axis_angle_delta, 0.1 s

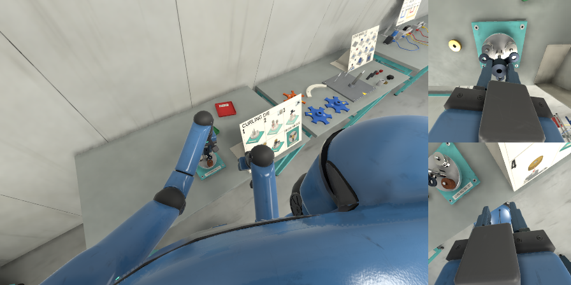R 335 -285 158, 28 -8 -96, -26 -97 0, 44. L 500 -152 135, 0 0 -100, -5 -100 0, 32. Base. Camera 96 -27 820, 52 -22 -82, -39 -92 0

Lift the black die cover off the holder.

right position: 0.2 0.1 0.0; rotation: 0.70 0.47 0.54 0.1
left position: 0.0 0.1 1.6; rotation: 0.34 0.93 -0.14 0.1; gripper: 0.0
base: 0.0 0.0 0.0
